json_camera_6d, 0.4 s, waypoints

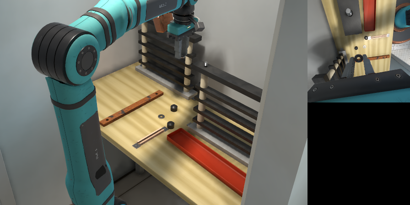R 97 -173 1397, -1 82 58, -67 42 -61, 25. Camera 945, 0 -82 -57
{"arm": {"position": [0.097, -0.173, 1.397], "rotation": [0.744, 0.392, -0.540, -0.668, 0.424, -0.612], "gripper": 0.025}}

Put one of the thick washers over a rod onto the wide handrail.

{"arm": {"position": [0.164, -0.164, 1.319], "rotation": [0.744, 0.385, -0.547, -0.669, 0.422, -0.612], "gripper": 0.000}}
